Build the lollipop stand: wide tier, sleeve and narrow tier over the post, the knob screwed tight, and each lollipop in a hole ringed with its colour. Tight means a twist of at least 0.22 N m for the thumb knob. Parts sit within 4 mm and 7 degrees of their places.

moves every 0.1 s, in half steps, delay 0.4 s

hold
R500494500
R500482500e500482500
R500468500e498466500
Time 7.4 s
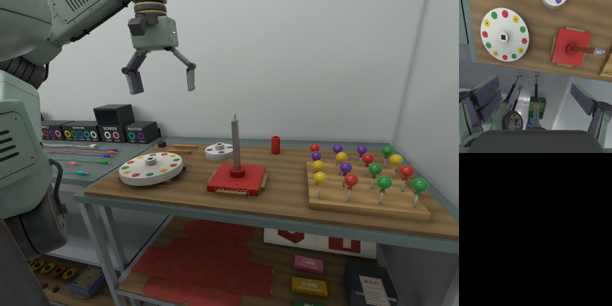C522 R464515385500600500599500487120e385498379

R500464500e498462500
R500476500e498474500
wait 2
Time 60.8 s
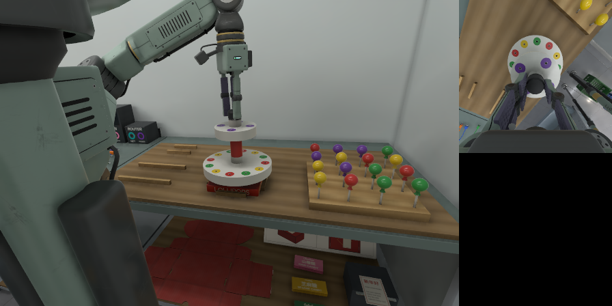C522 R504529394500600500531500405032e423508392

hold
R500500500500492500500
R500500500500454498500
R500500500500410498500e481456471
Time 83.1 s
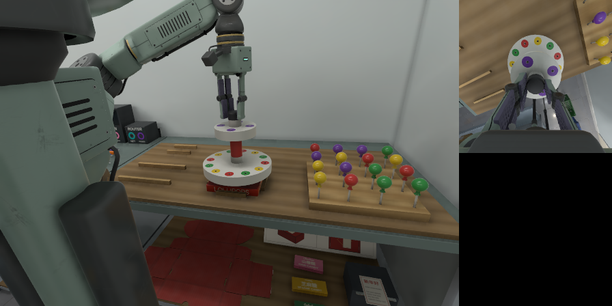C522 R504530394499600500577500436032e422506391

R500500500500526500500
R500500500500536500500e500500500
R500500502500536500500e494488492
R500500500500524500500
R500500498500512500500
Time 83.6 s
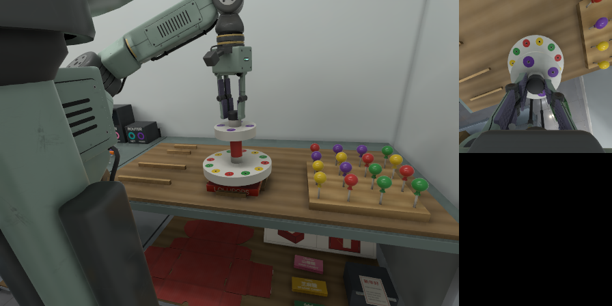C522 R504530394499600500578501438032e421506391

hold
hold
R498500500500502502510
hold
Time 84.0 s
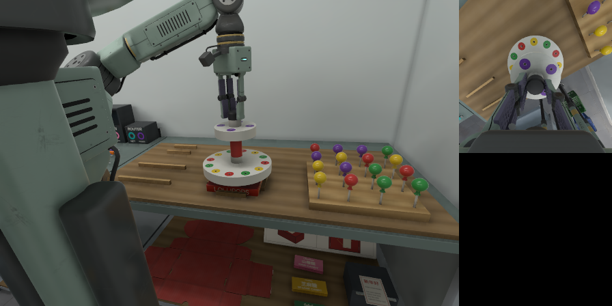C522 R504530394500600500564500423032e421505390

hold
R500500500
hold
hold
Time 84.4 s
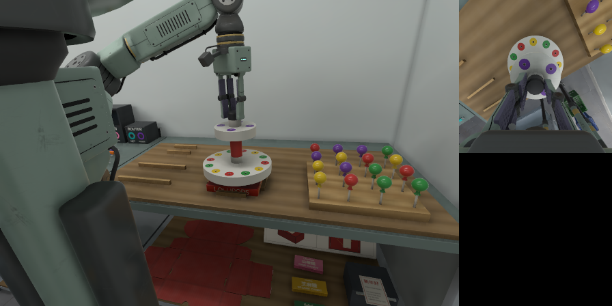C522 R504530394500600500563500422032e421505390

R500488500
R500466500e506480492
R522454489498498496496e520472491
R555462470496496490500e538476499
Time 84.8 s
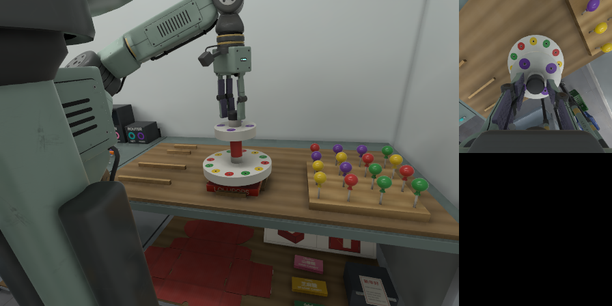C522 R504530394499600500562501422042e421505390

R584488455493496484500e548488506
R594522450491494480500
R592552454491492478500
R587570461491492478500
